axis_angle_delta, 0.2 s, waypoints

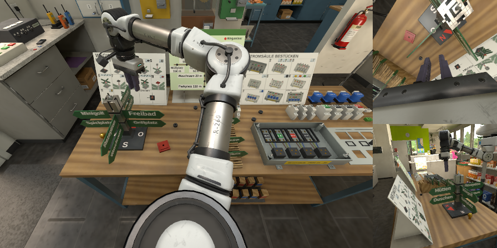R 759 205 1101, -4 3 -100, 50 87 0, 21. Base. Camera 247 -1 1462, 65 -1 -76, -2 -100 0

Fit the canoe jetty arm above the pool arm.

position: 0.0 -5.4 -1.3; rotation: 0.00 0.04 -1.00 12.0; gripper: 1.5
base: 0.0 0.0 0.0
